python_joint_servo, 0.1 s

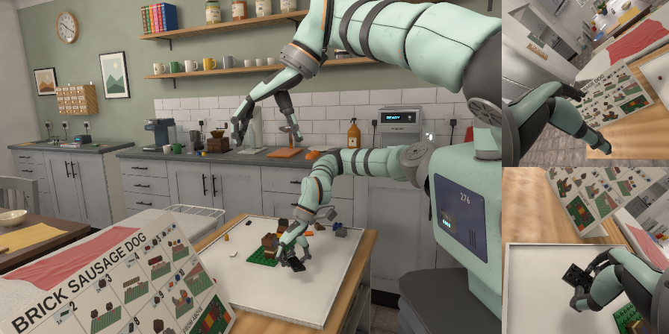R joints 64 70 -60 131 78 -77 90, 427 -146 926, -14 14 -98, 96 26 -10, 16, tips 14 18 91, 14 58 92, 5 37 55. L joints 138 61 -83 92 134 -107 96, 486 108 1300, 0 0 -100, -100 0 0, 81, tips 13 10 103, 18 -89 104, 3 -90 105. Torso joints 235. Base. Camera 494 699 1385, 4 -97 -22, -100 -3 -6
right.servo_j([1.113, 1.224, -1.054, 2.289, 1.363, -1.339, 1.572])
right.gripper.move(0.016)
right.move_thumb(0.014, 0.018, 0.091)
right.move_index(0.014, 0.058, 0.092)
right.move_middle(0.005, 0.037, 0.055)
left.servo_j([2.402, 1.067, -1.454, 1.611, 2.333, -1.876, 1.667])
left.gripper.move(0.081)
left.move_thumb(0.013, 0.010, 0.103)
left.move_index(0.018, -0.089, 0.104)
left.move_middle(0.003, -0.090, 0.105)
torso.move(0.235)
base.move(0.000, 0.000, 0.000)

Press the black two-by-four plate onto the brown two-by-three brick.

right.servo_j([1.087, 1.346, -1.000, 2.197, 1.559, -1.147, 1.105])
right.gripper.move(0.002)
right.move_thumb(0.014, 0.021, 0.089)
right.move_index(0.014, 0.054, 0.090)
right.move_middle(0.005, 0.037, 0.054)
left.servo_j([2.402, 1.067, -1.454, 1.610, 2.332, -1.876, 1.666])
